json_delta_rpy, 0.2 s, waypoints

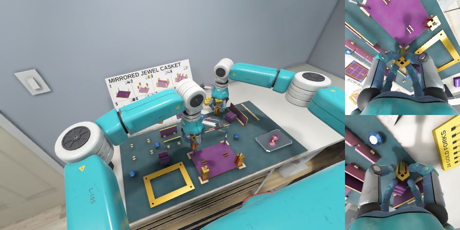R 611 -192 69, 1 0 -100, 2 -100 0, 38, tips 0 -26 123, 25 0 123, 0 26 123, -26 0 123. L 425 32 137, 2 -7 -100, -100 0 -2, 16, tips 0 14 123, 15 0 123, 0 -15 123, -15 0 123. Base. Camera 93 191 611, 71 -19 -68, -33 -94 -9

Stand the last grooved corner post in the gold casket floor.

{"right": {"position": {"x": 0.0, "y": 0.4, "z": -1.6}, "thumb": {"thumb_x": 0.0, "thumb_y": 0.5, "thumb_z": 0.0}, "index": {"index_x": 0.1, "index_y": 0.0, "index_z": 0.0}, "middle": {"middle_x": 0.0, "middle_y": 0.5, "middle_z": 0.0}, "ring": {"ring_x": -0.1, "ring_y": 0.0, "ring_z": 0.0}}, "left": {"position": {"x": 0.0, "y": 0.3, "z": -8.4}, "grip": 0.01, "thumb": {"thumb_x": 0.0, "thumb_y": -12.4, "thumb_z": -6.5}, "index": {"index_x": -18.7, "index_y": 0.0, "index_z": -10.5}, "middle": {"middle_x": 0.0, "middle_y": 18.4, "middle_z": -10.5}, "ring": {"ring_x": 18.4, "ring_y": 0.0, "ring_z": -10.5}}, "base": {"forward": 0.2, "left": 0.0, "turn_left": 0.0}}
